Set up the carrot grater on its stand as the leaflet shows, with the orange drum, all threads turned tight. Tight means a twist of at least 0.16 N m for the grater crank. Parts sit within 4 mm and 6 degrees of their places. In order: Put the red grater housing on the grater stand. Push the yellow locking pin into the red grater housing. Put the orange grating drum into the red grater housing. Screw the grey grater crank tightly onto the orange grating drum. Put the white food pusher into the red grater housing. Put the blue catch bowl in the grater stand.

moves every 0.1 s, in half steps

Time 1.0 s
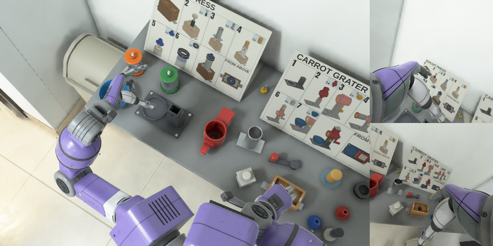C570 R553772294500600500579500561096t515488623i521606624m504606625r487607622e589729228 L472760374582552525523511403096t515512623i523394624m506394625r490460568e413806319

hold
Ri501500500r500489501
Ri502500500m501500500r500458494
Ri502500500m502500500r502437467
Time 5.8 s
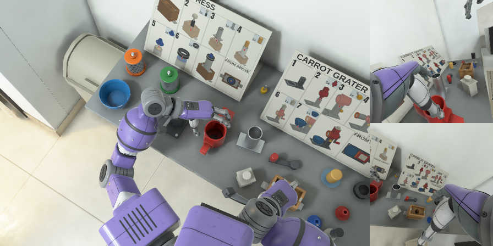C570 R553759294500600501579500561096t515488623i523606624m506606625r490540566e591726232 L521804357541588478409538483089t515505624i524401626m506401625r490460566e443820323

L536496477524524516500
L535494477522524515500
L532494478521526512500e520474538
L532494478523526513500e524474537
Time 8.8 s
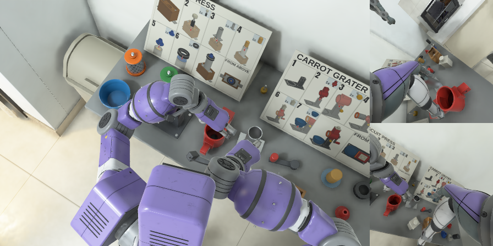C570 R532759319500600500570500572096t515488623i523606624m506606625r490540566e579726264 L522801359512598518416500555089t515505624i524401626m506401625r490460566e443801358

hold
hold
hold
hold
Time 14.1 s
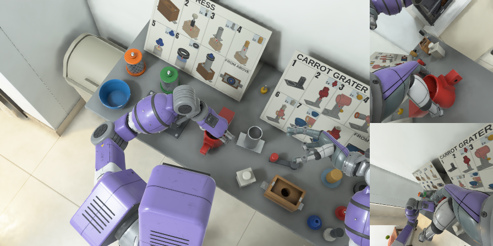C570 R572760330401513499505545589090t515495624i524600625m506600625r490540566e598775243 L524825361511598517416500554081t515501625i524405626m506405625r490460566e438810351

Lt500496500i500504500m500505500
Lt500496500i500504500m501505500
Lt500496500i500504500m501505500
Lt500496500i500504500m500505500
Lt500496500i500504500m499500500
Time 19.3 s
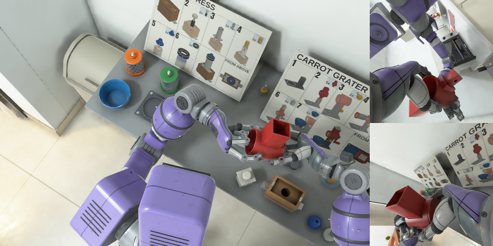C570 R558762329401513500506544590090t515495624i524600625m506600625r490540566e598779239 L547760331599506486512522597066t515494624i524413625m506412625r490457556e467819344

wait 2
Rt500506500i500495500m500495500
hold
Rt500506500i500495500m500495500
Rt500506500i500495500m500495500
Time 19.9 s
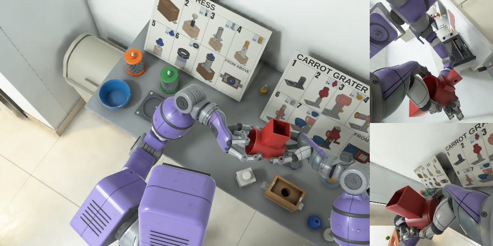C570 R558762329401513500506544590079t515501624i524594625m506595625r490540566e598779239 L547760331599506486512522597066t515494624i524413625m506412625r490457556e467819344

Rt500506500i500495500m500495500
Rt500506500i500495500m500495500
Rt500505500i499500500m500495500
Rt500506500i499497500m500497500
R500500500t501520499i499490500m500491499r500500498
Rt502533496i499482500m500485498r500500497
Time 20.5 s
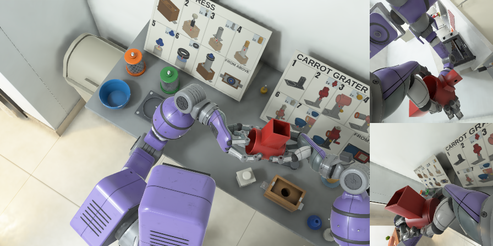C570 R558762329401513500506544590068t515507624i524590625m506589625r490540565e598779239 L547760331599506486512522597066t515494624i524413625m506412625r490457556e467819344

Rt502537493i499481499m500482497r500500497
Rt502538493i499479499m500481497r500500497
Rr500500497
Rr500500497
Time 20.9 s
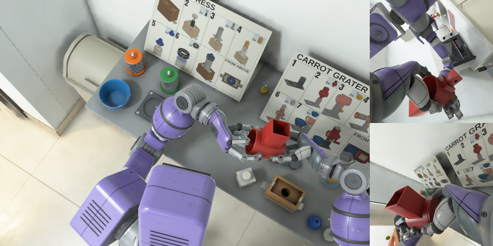C570 R558762329401512500506544590066t515508625i524589625m506589625r490540561e598779239 L547760331599506486512522597066t515494624i524413625m506412625r490457556e467819344

Rr500501497 Lt503462493
Lt501480499i499510500m500510499
Rr500501497 Lt499500500i500500501m500501500
Lt500501500i500499500m500499500
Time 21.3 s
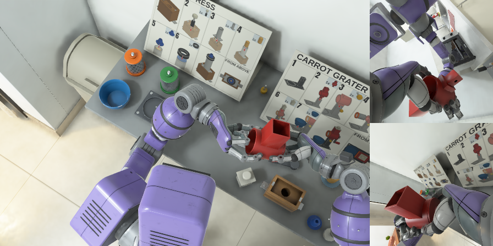C570 R558762329401512500506544590066t515508625i524589625m506588625r490541558e598779239 L547760331599506486512522597068t515495625i524412626m506412625r490457556e467819344

Lt500501500i500498500m500498500
Rr500501499 L497500501498500499500t500501500m500498500
Lt500502500i500498500m500497500
L491500501500500500500t500507500i500492500m500493500r500501504
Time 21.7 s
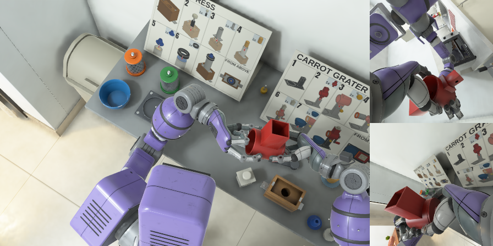C570 R558762329401513500506544590066t514508625i524589625m506589625r490542556e598779239 L547760331599506486512523597073t515498624i524410626m506409625r490457556e467819343

L476498502t500509500i499491500m500490500r500501505
R494502504501502498500t505538493r500501500 L456492504m500493500r500501505
R481506512502506494500 L438482504t500502500i500498500m500498500r500501505
R461512524502510488500 L439462496495496502500r500501505
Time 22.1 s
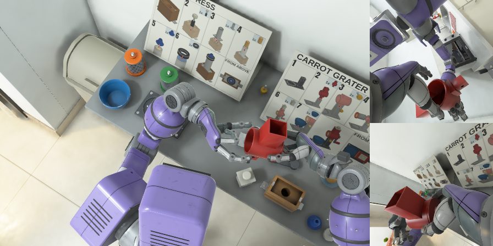C570 R556763331401515502508543590066t515508625i524589625m506588625r490543556e598779239 L538758332599506486512523597091t515506624i524401625m506400625r490459562e461819344

R442520540505514482500e499488513 L454436485490492503500
R428526549505516481500 L470418478485490505500
R421530556505518481500 L481410478480486507500
R417528560505518481500 L483414487476482508500
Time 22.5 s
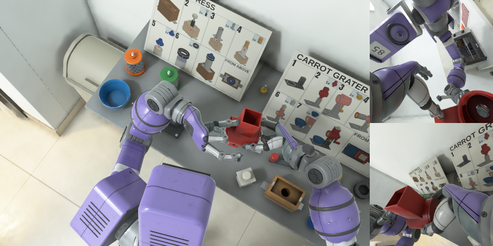C570 R542769341405528514524538589066t515508625i524589625m506589625r490543556e597777245 L530741329599509494502533594091t515506624i524401626m506401625r490459566e459810353

R415526560506516483500 L483430500474480507500
R414524562505516487500 L481450512473480509500
R414522563504516489500 L476466523472478511500
R412520563506516489500 L472480534472478511500
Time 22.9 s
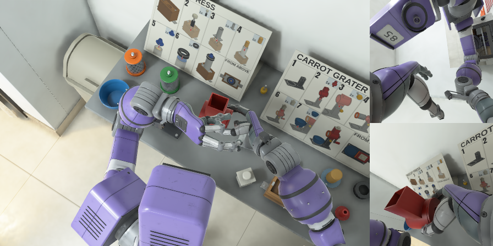C570 R523775355411537526538531587066t515508625i524589625m506588625r490543556e592773259 L526730331598517507485551585090t515506624i524401626m506401625r490459566e452800360

R411520560505514491500 L470488540474478512500e455484506
R412524556505514493500 L467492543473476513500e453482506
R413528555504512495500 L463490548475476514500
R422534547503510497500 L460490555477476515500
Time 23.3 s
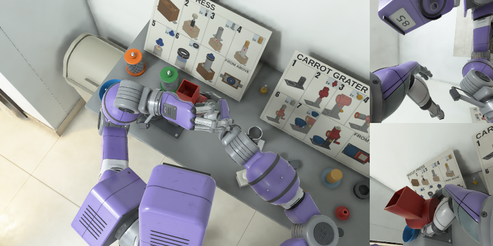C570 R504781368416541535547526584066t515508625i524589625m506588625r490543556e581774275 L518728341593530520465563569090t515506624i524401626m506401625r490459566e441796361

R442542536503508499500 L459488562477474517500
R464542521502506501500 L464488572478474517500
R484532509 L471492583481476516500
R497520503500502500500 L478500590485476516500
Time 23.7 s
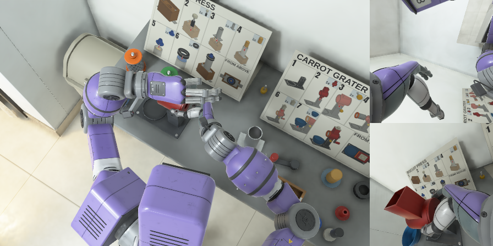C570 R495789374417541539551525583066t515508625i524589625m506588625r490543556e573780281 L510726358584545530446568550090t515506624i524401626m506401625r490459566e430788361

L486510598488478515500
R500502500 L496522601491480512500
L504532602494482511500
L510538598495486509500
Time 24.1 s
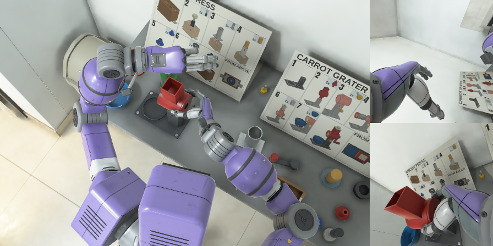C570 R495790374418541539551525582066t515508625i524589625m506588625r490543556e573781281 L509731380574556538433565536090t515506624i524401626m506401625r490459566e427785361

L515540589495488507500
L515536572498490506500
L511528551500492504500
L505516527
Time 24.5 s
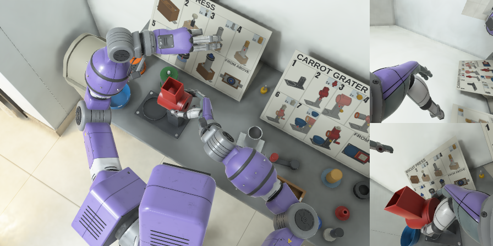C570 R495790374418541539551525582066t515508625i524589625m506588625r490543556e573781281 L511739396569560541428563529090t515506624i524401626m506401625r490459566e429786362

L503506510499498502500
hold
hold
hold
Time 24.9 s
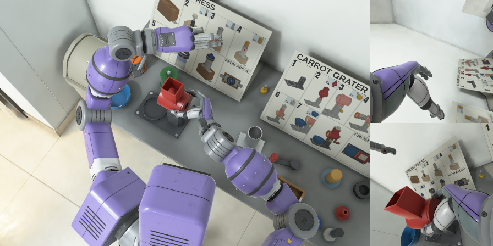C570 R495790374418541539551525582066t515508625i524589625m506588625r490543556e573781281 L512740397568561542427562528090t515506624i524401626m506401625r490459566e429785362

hold
R500504500501500503500 Lt500495500i500505500m500505500
R500506500500502504500 Lt500489500i500511500m500511500
R502510501501502503500 Lt500489500i500511500m500512500
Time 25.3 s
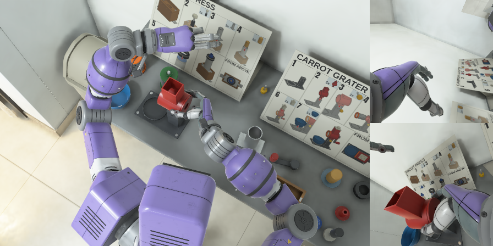C570 R495791374417539540552525582066t515508625i524589625m506588625r490543556e573782281 L512740397568561542427562528074t515498625i524409626m506409625r490459566e429785362

R500512500501500503500 Lt500489500i500510500m500512500
R500514500 Lt500489500i500511500m500512500
R500512500 Lt500490500i500511500m500512500
R500510500 Lt500490500i500510500m500505500
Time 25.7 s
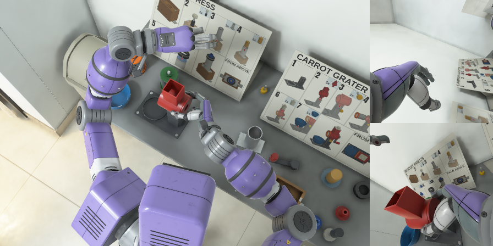C570 R495794374417538540551526582066t515508625i524589625m506588625r490543556e573785280 L511740397568561542427562528047t515485625i524423626m506424625r490459566e429785362

R500506500 Lt500498500m500504500
R500504500 Lt500497500
Li500502500
R500500500 Lt501490498i499505499m500505499r500500499
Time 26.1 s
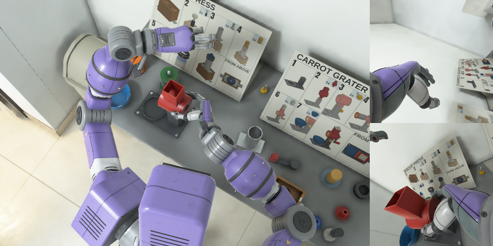C570 R495794374417538540551525582066t515508625i524589625m506588625r490543556e573785280 L511740397568561542427562528039t515481625i524428626m506426625r490459566e429785362

Lt500498500i500500499m500501500r500501500
Li500498500r500500501
Lr500500501
hold
hold
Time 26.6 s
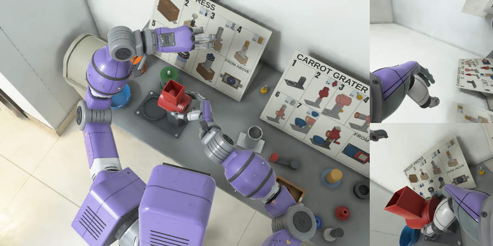C570 R495794374417538540551526582066t515508625i524589625m506588625r490543556e573785280 L511740397568561542427562528037t515480625i524427625m506427625r490460566e429785362

R500508500
R500518500
R501524498
R501524498
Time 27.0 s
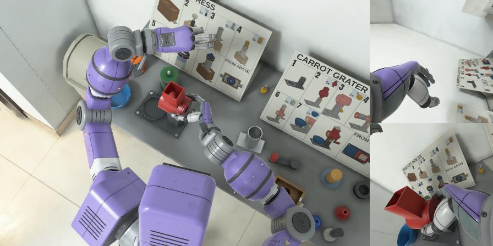C570 R495798374417539540551526582066t515508625i524589625m506588625r490543556e572787280 L511740397568561542427562528037t515480625i524427625m506427625r490460566e429785362

R500518500
R500512500
hold
R500502500500502500500
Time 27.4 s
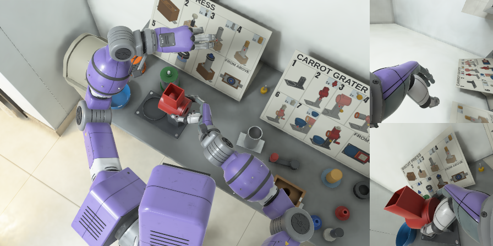C570 R495800374417538540551525582066t516508625i525589625m506588625r490543556e572789279 L511740397568560542427562528037t515480625i524427625m506427625r490460566e429785362

hold
R500502500500500500500
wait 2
Rt501520498i499490500m500491499
Rt499500500i499500500m500499500
Rt500499500i500501500m500501500
Rt500499500i500502500m500502500
R501500498t500499500i500502500m500502500
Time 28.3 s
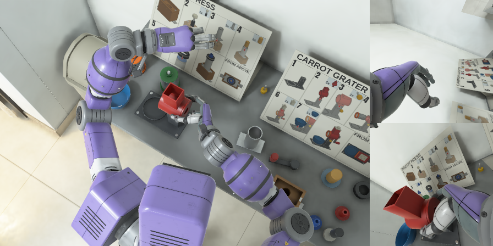C570 R495801374417538540552525582071t517504625i525591625m506590625r490543556e572790279 L511740397568561542427562528037t515480625i524427625m506427625r490460566e429785362

R503498499t500499500i500503500m500503500
R515492495t499491500i500507500m500508500r500498504
R528484487t499489500i499510500m500510500r500497506e525482484
R545472477t499492500i499506500m500506500r500497507e540472473
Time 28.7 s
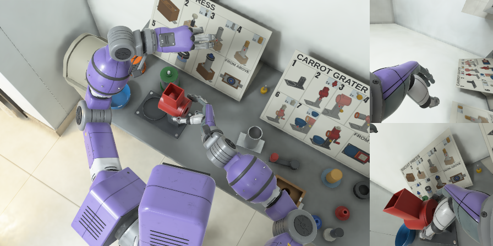C570 R498799372417538541552525582087t516496625i525599626m507598626r490541560e575788277 L511740397568560542427562528037t515480625i524427625m506427625r490460566e429785362

R556458472i499500500r500499505
R550440476t500501500r500500504
R532422482
R515408489
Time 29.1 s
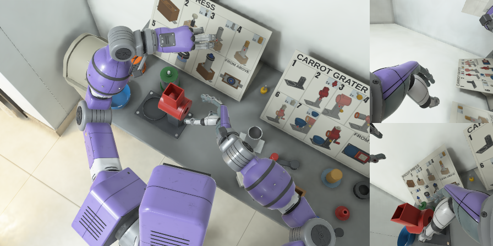C570 R509786367417538541552525582090t515495625i524599626m507600625r490540565e583779272 L512740397568560542427562528037t515480625i524427625m506427625r490460566e429785362

R505402493
R501400496502500501500
R503396497
R507400494
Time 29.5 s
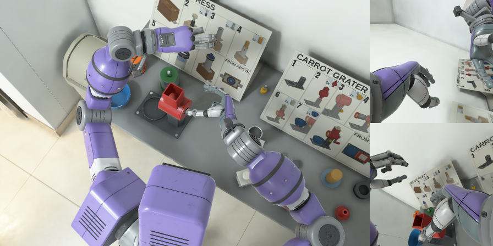C570 R510764366417538541552525582090t515495625i524599626m507600625r490540566e584766273 L511740397568560542427562528037t515480625i524427625m506427625r490460566e429785362

R507396492502498501500e498432499
R512402492
R523408491
R537432486502500501500
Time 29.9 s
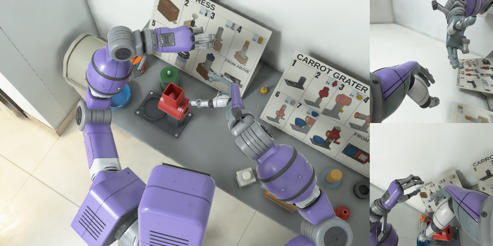C570 R512743364417537541551524582090t515495625i524599626m507600625r490540566e584752272 L511740397568560542427562528037t515480625i524427625m506427625r490460566e429785362

R552462481504500501500 L500502500501498498500
R567506481 L503512497503496497500
R574540479501498503500 L506526489506492496500
R578552476501498503500 L510546485512484492500
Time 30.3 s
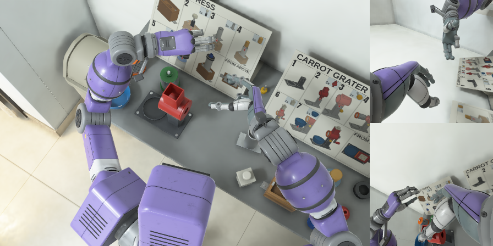C570 R526742360416536541550524583090t515495625i524599626m507600625r490540566e590756264 L512743397568558546427563527037t515480625i524427625m506427625r490460566e428789360

R579546472 L514562480516480487500e493586457
R582526465 L515572472516478485500e502602443
R580502460498500499500 L518572470516476485500e510600435
R573490455497500497500 L528570466508480486500e522588438
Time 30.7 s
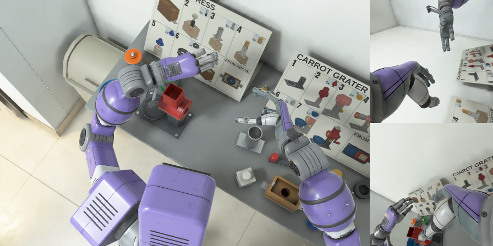C570 R544747352416535541550523583090t515495625i524599626m507600625r490540566e597763251 L515757392564544563431568523037t515480625i524427625m506427625r490460566e428810348

R563490453495502496500 L538562461497486490500e535572447
R547494462494502498500 L554558459488492498500e550554464
R531502475 L567558459480494503500e563540475
R517506489498500499500 L573562461476492508500e574534479
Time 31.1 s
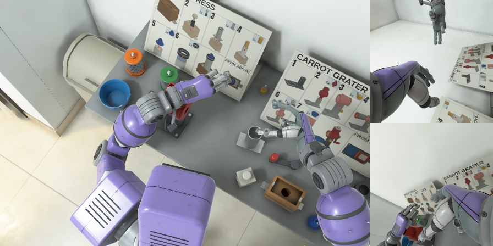C570 R555747344417538541552525582090t515495625i524599626m507600625r490540566e599763242 L526771383561547564432572512037t515480625i524427625m506427625r490460566e439823339

L570562467476490512500e578528480
L571564471473488513500
L566562478472484513500
L556558487472482513500
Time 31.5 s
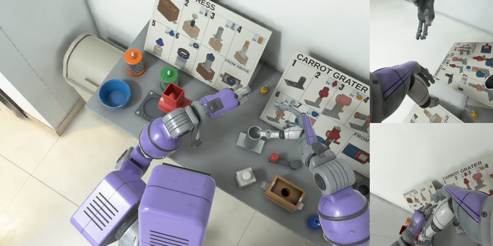C570 R555747343417538541552525582090t515495625i524599626m507600625r490540566e599763241 L541785376550564558425566491037t515480625i524427625m506427625r490460566e457828333

L549556495473482515500
L544550502473480513500
L540546507472480511500e553492497
L536544514472480511500e538482512
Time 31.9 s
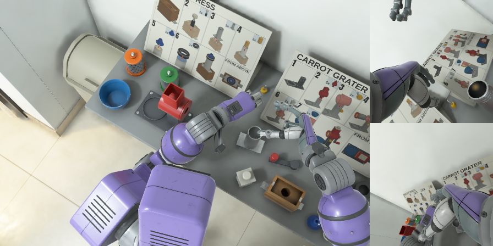C570 R555747343417538541552525582090t515495625i524599626m507600625r490540566e599763242 L551797376534580549422554467037t515480625i524427625m506427625r490460566e470828330

R500500500 L529538520474478512500e530476522
L524536526474478512500e529472526
L525536531472478511500e527468530
L521532534473478509500e527466532
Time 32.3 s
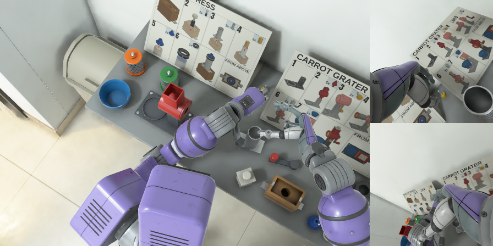C570 R555747343417538541552525582090t515495625i524599626m507600625r490540566e599763241 L557806381519591535426537444037t515480625i524427625m506427625r490460566e477822336

L520530538475478510500e525464531
L518530543473478509500e527462532
L517528545476478508500e529464524
L518530543481482506500e524466520
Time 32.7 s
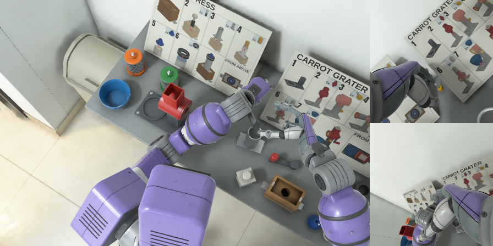C570 R555747343417538541552525582090t515495625i524599626m507600625r490540566e599763241 L560813389508598519435519426037t515480625i524427625m506427625r490460566e483814342

L522526543486486503500e517464522
L523528545490492503500e515470516
L525528542
L525526535
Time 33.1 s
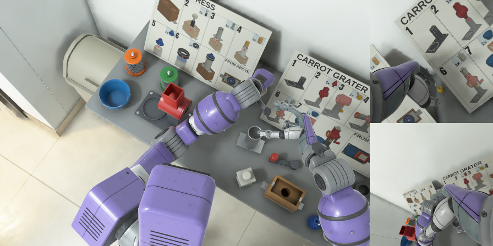C570 R555747343417538541552525582090t515495625i524599626m507600625r490540566e599763241 L565820398504599511440511421037t515480625i524427625m506427625r490460566e487807346

L524524533e510482508
L518518526e504480512
L510512519e500486511
L505506508e498494506
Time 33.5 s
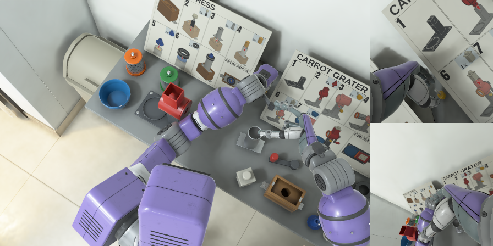C570 R555747343417538541552525582090t515495625i524599626m507600625r490540566e599763241 L569824404504599511440512421037t515480625i524427625m506427625r490460566e489803348

hold
L500498500
hold
hold
hold
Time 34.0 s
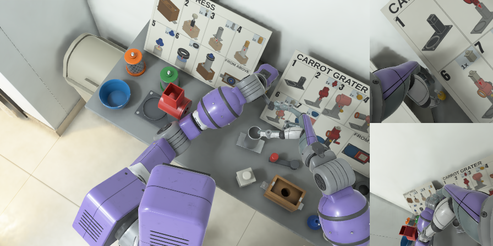C570 R555747343417538541552525582090t515495625i524599626m507600625r490540566e599763241 L570824404505599512440512421037t515480625i524427625m506427625r490460566e489803348

Le511506489
L502500501e519512477
Le523514474
Le519512479
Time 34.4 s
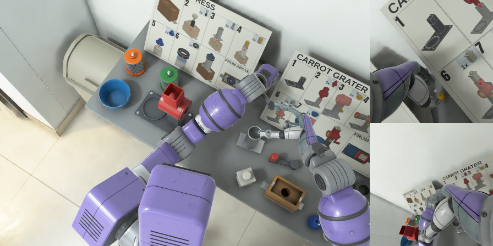C570 R555747343417538541552525582090t515495625i524599626m507600625r490540566e599763241 L570824404505599511440512421037t515480625i524427625m506427625r490460566e492805344

hold
L498500499
hold
hold
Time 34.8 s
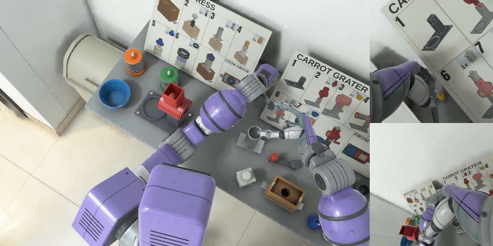C570 R555747343417538541552525582090t515495625i524599626m507600625r490540566e599763241 L570824404505599512440512421037t515480625i524427625m506427625r490460566e493806343

L502512501
L503524503500498500500e492502503
L503538503e486502508
L502546505e484502509
